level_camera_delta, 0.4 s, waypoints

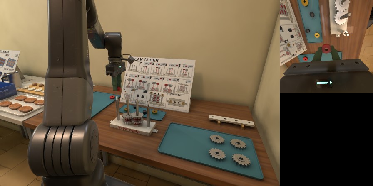R -118 281 796, 0 100 0, -40 0 -92, 30. Base. Camera 443, 0 37 93, 100 1 0

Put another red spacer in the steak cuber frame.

R545480420500500500491 B500500501
